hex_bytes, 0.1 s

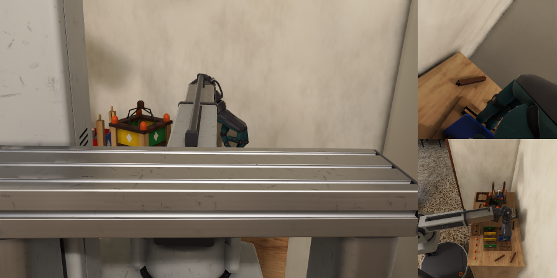R 98 451 1229, 0 100 -1, 99 0 -13, 13, tips 15 33 122, 24 61 122, 7 62 123, -9 31 79, -18 32 70. Base. Camera 1492, 1 33 95, 100 -3 0

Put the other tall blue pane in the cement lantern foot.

8087F980B800800800ECC8008008008008008008007F2800800800800800800800800800800
